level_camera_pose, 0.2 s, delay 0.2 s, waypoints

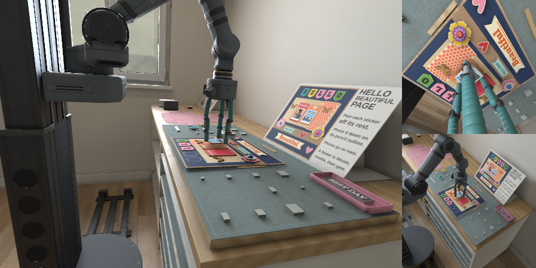R 69 194 727, -1 100 -1, 96 1 27, 61. Base. Camera 251, 2 25 97, 100 -7 0
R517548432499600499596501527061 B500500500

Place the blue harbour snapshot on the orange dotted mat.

R518552432499600499596501527056
